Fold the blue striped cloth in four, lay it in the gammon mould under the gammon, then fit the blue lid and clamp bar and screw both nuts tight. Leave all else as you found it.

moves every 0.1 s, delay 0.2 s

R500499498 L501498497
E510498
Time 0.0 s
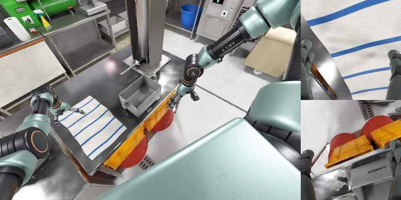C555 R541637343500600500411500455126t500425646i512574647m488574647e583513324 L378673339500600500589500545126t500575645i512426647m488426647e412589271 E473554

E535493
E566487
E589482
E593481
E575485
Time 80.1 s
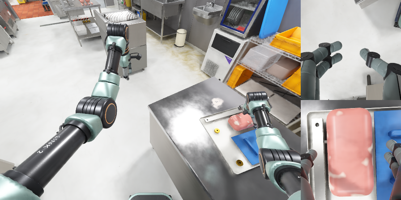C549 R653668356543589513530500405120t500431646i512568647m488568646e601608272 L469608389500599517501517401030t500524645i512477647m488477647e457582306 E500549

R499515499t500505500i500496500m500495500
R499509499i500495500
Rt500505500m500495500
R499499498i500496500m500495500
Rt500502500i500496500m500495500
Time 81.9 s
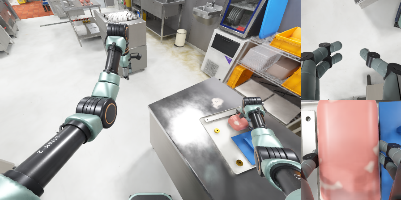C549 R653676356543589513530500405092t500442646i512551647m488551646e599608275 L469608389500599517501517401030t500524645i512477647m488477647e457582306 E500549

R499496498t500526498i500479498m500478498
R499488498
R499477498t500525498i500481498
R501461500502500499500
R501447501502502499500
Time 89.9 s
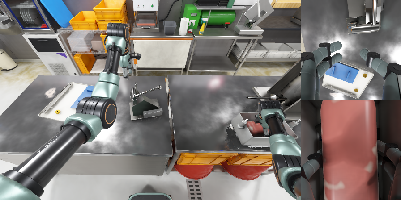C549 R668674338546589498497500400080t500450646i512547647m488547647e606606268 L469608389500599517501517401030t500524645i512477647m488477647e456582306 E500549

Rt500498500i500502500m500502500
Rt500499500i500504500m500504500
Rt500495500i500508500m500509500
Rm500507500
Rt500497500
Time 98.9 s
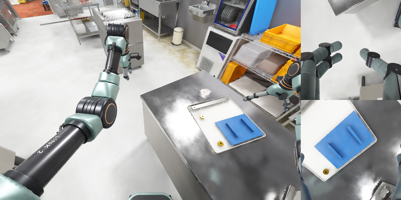C549 R650628352512598513594493466126t500404632i512595635m488595635e616592272 L469608389500599517501517401030t500524645i512477647m488477647e457582306 E500549

hold
hold
R494516495500488501500t500505504i500494503m500494503
R490535492501476503500t500512510i500487508m500487508
R489543490502471504500t500512510m500488507
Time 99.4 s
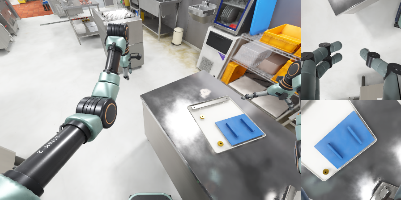C549 R649630351511598514596493472126t500399627i512601630m488601630e617593270 L469608389500599517501517401030t500524645i512477647m488477647e457582306 E500549

R490542490503471504500t500509507m500494504
R489542490503471503500t500507504i500495502m500495502
R489539491503474503500t500503502i500495503m500496502
R493523495502484502500t500506503i500494503m500494503
R497507498t500516507i500487506m500487506
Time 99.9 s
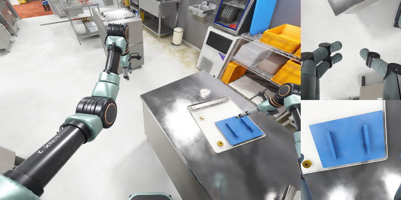C549 R644652348497598519598499520126t500412637i512588637m488588637e617598262 L469608389500599517501517401030t500524645i512477647m488477647e457582307 E500549

Rt500527510i500479508m500479508
Rt500496498i500503499m500504499
R499498498t500490497i500506499m500506499
Rt500484494i500512496m500511496
R499501498
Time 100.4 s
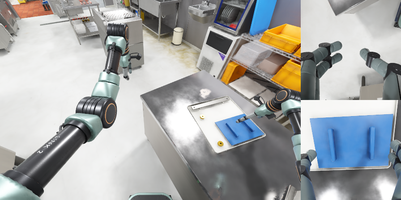C549 R643656347494598520596500529126t500425643i512577643m488578643e617600261 L469608389500599517501517401030t500524645i512477647m488477647e457582306 E500549

R501519496
R502539495
R502544495
R501539496
R500531497
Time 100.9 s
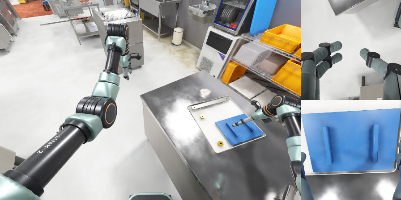C549 R644667346493598520596501529126t500414639i512585640m488584640e615602262 L469608389500599517501517401030t500524645i512477647m488477647e457582307 E500549

R499525498t500505503i500495503m500498502
R499513498t500513506i500486506m500489506
Rt500513506m500488506
Ri500489504m500488505
R500498499t500494497i500496501m500490502
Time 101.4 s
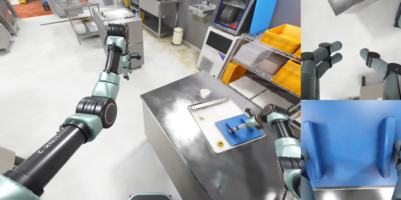C549 R644681345494598520596500529126t500424644i512574645m488578644e610605265 L469608389500599517501517401030t500524645i512477647m488477647e457582306 E500549

Rt500493497i500497501m500491502
Rm500485501
Rt500506503i500494502m500494502
Rt500520508i500485504m500485505
Rt500532510i500475505m500476506
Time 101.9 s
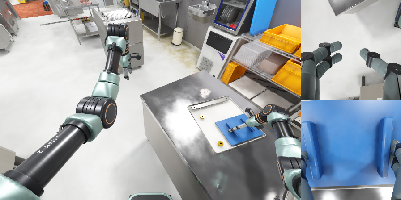C549 R645680345494598520596500529126t500419642i512571646m488570645e610605266 L469608389500599517501517401030t500524645i512477647m488477647e457582307 E500549

R498499498t500535508i500471504m500470505
R498492498t500535508i500468504m500467504
R498482498t500536508i500468503
R498468499
R496457498
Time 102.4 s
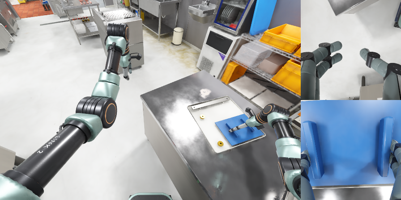C549 R644679345494598519596501529126t500423644i512569647m488569646e610605265 L469608389500599517501517401030t500524645i512477647m488477647e457582306 E500549

R489448494501501500500
R482442491501502500500
R477439490500502500500
R476441490500502501500
R475439491500502501500
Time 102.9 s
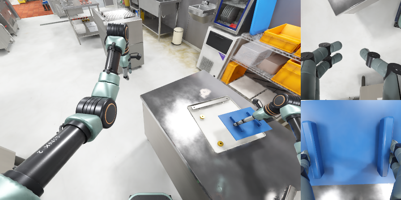C549 R639656343495598520596499527126t500423644i512569646m488569646e618601255 L469608389500599517501517401030t500524645i512477647m488477647e457582306 E500549

R476440490500502501500
R476440490500502501500
R476440489500502501500t500535508i500468504
R476438489500502500500
R478443490500502500500
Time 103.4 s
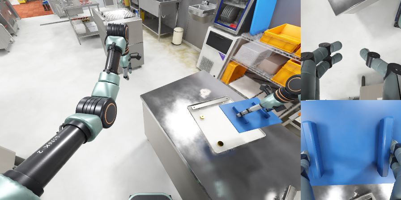C549 R625622338495598520597500523126t500422644i512569646m488569646e630585249 L469608389500599517501517401030t500524645i512477647m488477647e457582306 E500549

R485462493
R494482497501501501500
hold
R500497498
hold
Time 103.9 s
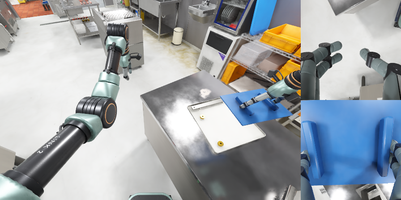C549 R619607336496598520598500520126t500422644i512569646m488569646e632580251 L469608389500599517501517401030t500524645i512477647m488477647e457582306 E500549

hold
Rt500534508i500467504 B494498492
B484495477
B471491460
B461488447
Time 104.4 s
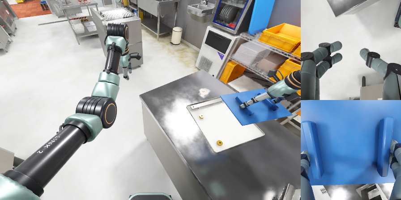C550 R619607335496598520598500520126t500422644i512569646m488569646e633580248 L469609388500599516501516401030t500524645i512477647m488477647e459582304 E500549

B454485436
B451485432
B451486432
B457487439
B465489449
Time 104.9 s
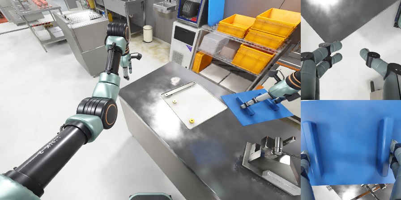C549 R619608336495598521598500520126t500422644i512569646m488569646e629579256 L469607388500598517501517402030t500524645i512477647m488477647e453583308 E500549

B476493466
Rt500533508i500466504 B487497482
B497497491
B501492489
B501483478
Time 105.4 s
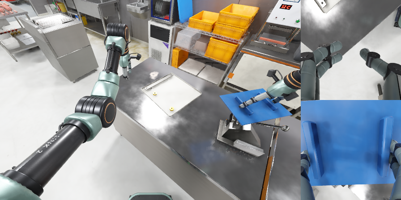C549 R618607337495598521598500520126t500422644i512569646m488569646e630581254 L468607390500598517501517402030t500524645i512477647m488477647e455582309 E500549

B499475467
B498467456
B496460447
B496455440
B495450432
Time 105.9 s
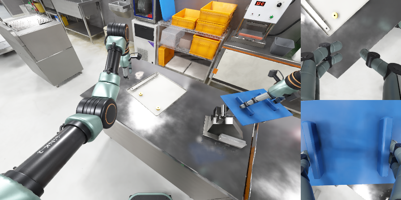C549 R620607336496598520598500520126t500422644i512569647m488569646e630580252 L469608388500599517501517401030t500524645i512477647m488477647e455582305 E500549

B495447427
B495444423
B495444422
B494442419
Rt500532508i500465504 B494443421
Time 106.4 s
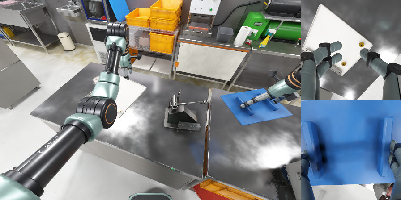C549 R619608336496598520598500520126t500422644i512569647m488569646e628580253 L469608388500599517501517401030t500524645i512477647m488477647e452582304 E500549

B494444423
B494447427
B495451433
B496454437
B497462447
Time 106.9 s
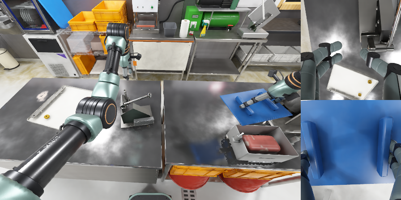C549 R619608336495598520598500520126t500421643i512568647m488568646e627579254 L468608388500599517501517401030t500524645i512477647m488477647e450582305 E500549

B498467454
B499475465
B499482475
B499491487
hold
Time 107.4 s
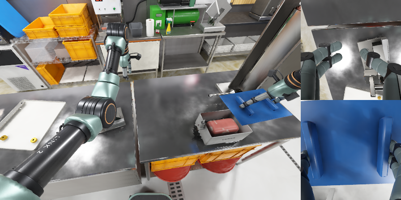C549 R618608336495598521598501520126t500421643i512568647m488568646e630580251 L468608389500599517501517401030t500524645i512477647m488477647e455582306 E500549

hold
hold
hold
hold
hold
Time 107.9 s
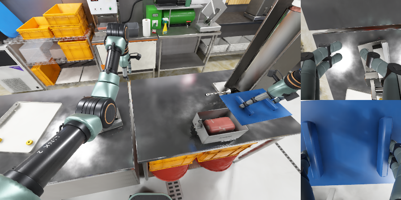C549 R619607336496598521598500520126t500421643i512568647m488568646e632580250 L469608389500599517501517401030t500524645i512477647m488477647e458582306 E500549

hold
hold
hold
hold
R489513505500501500500
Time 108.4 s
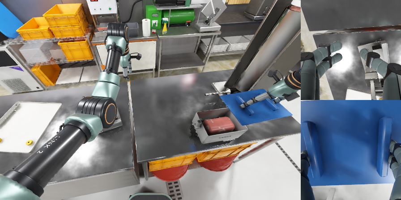C549 R619608336496598521598500520126t500421643i512568647m488568646e631580250 L469608389500599517501517401030t500524645i512477647m488477647e457582306 E500549

R479530512
R472538516500501500500t500531508i500464503m500470503
R472536517500502499500
R472535516
R474533514501502500500 L498498497
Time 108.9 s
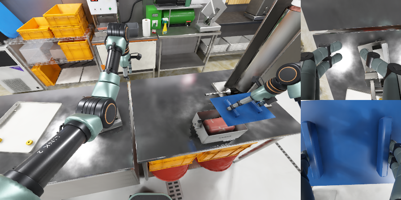C549 R610623343496598520598500518126t500421643i512567647m488567646e618599259 L469608389500599517501517401030t500524645i512477647m488477647e457582306 E500549

R484519507
hold
hold
hold
R504505496
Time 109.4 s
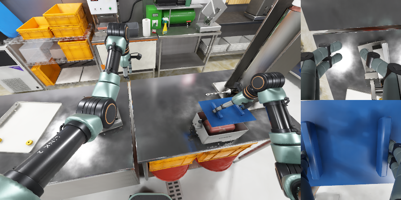C549 R603633347497598520599500517126t500420643i512567647m488567646e609608262 L469608389500599517501517401030t500524645i512477647m488477647e457582306 E500549

R507515494
R508519493
R506519494
R502519496
R499519498
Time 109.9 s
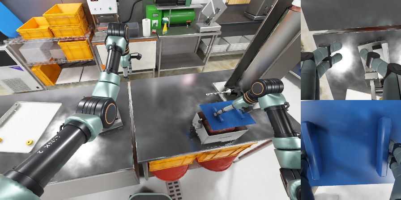C549 R607642345497598521599500517126t500420643i512567647m488567646e610609257 L469608389500599517501517401030t500524645i512477647m488477647e457582306 E500549

R498518499
R498517498
R499513498
R499508498
R499506498
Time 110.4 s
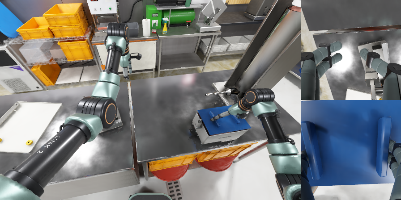C549 R607652345497598520599500517126t500420643i512567647m488567646e608612255 L469608389500599517501517401030t500524645i512477647m488477647e457582306 E500549

R498505498
R499503498i500466503m500473503
hold
hold
R500501499t500516506i500483503m500486503
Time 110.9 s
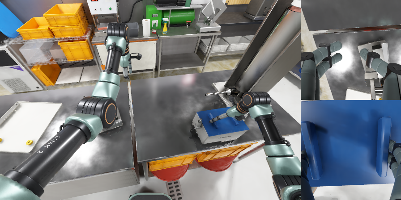C549 R607656346497598521599499516126t500420643i512567647m488567646e606613255 L469608389500599517501517401030t500524645i512477647m488477647e458582307 E500549

Rt500501500i500500501m500500501
Rt500499500i500502500m500502500
Rt500498499i500502500m500503500
Rt500497499i500503500m500503500
Rt500495497i500509497m500511497
Rt500496497i500510496m500512496
Rt500501500m500511496
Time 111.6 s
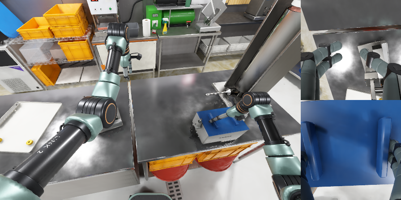C549 R607656346497598521599499517126t500415641i512572647m488572646e606614255 L469608389500599517501517401030t500524645i512477647m488477647e458582307 E500549

Rt500505502m500504498
Rt500505503m500499500
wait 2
Rt500502501m500499500
R499498499
Rt500502501
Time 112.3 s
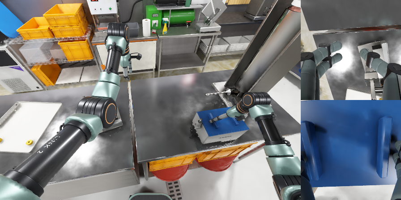C549 R607656346496598521599500517126t500417641i512580643m488580643e606613255 L469608389500599517501517401030t500524645i512477647m488477647e458582307 E500549

Rt500502501
hold
Rt500502501
R500498499
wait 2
R499492498t500502501
R500483498t500501501i500496503m500497502
R503470498500502500500i500488504m500490504
R508461498500507501500t500499500i500487503m500489504
R520457496499519504500i500488501m500491502
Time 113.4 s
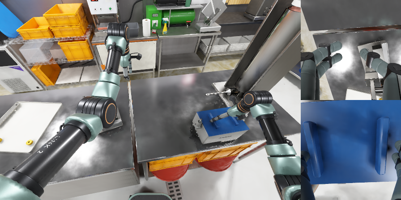C549 R607652345497598521599500516126t500419642i512579644m488579644e609611255 L469608389500599517501517401030t500524645i512477647m488477647e458582306 E500549

R531457494498530506500i500488500m500488501
R537458494498535506500i500488500m500488500
R539458494498537507500i500488500m500489500
R538458493499537507500i500488500m500489500
R539457493499537506500i500488500m500489500
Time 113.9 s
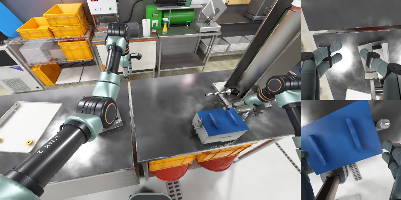C549 R620632344498598520597507477125t500418642i512559647m488561647e620598256 L469608389500599517501517401030t500524645i512477647m488477647e457582307 E500549

R539458493499537506500i500488500m500489500
R538459493499537506500i500488500m500489500
R539458493499537506500i500488500m500488500
R536461493498534505500i500490500m500488500
R522475495499522503500i500495500m500489500
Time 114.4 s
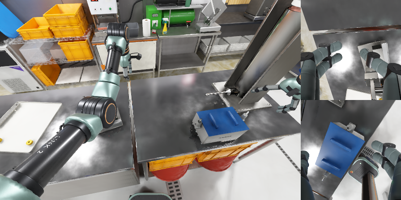C549 R641610341499598519559516420108t500418642i512541647m488545647e629582257 L469608389500599517501517401030t500524645i512477647m488477647e457582307 E500549

Ri500497500m500495500
R499498498t500510505i500498500
Rt500521507i500490498m500492498
R498499498t500513503i500499500m500498500
Rt500510499
